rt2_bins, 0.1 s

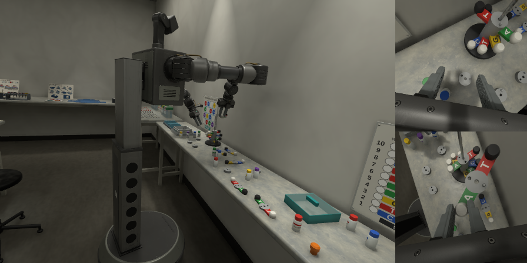R 523 -63 271, 12 39 -91, 96 -29 0, 23. L 557 241 136, 33 -44 -84, -81 -59 -1, 58. Base. Camera -413 -1085 467, 57 79 -24, 82 -56 9

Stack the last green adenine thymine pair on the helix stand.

0 132 144 130 128 128 136 223 128 128 128 128 128 128 120 128 128 128
